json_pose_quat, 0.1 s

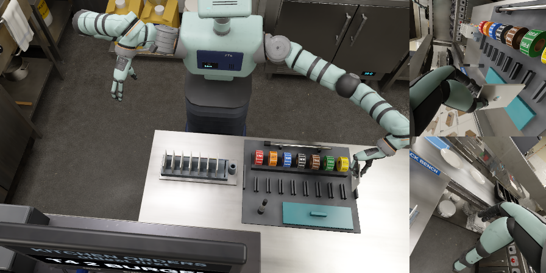R 396 -299 363, 0 0 -100, 92 -39 0, 81, tips 13 -10 103, 18 89 104, 3 90 105. L 568 506 185, 52 -1 -86, 1 100 0, 0, tips 12 -31 105, 20 -42 105, 5 -45 105. Base. Camera 1071 10 1249, -50 -4 -87, -8 100 0
{"right": {"position": [0.396, -0.299, 0.363], "rotation": [0.000, 0.832, 0.554, -0.001], "gripper": 0.081, "thumb": [0.013, -0.010, 0.103], "index": [0.018, 0.089, 0.104], "middle": [0.003, 0.090, 0.105]}, "left": {"position": [0.568, 0.506, 0.185], "rotation": [0.269, 0.005, 0.963, -0.002], "gripper": 0.000, "thumb": [0.012, -0.031, 0.105], "index": [0.020, -0.042, 0.105], "middle": [0.005, -0.045, 0.105]}, "base": [0.000, 0.000, 0.000]}

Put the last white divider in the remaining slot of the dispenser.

{"left": {"position": [0.564, 0.464, 0.196], "rotation": [0.263, 0.005, 0.965, -0.001], "thumb": [0.014, -0.044, 0.100], "index": [0.019, -0.038, 0.103], "middle": [0.004, -0.039, 0.102]}}
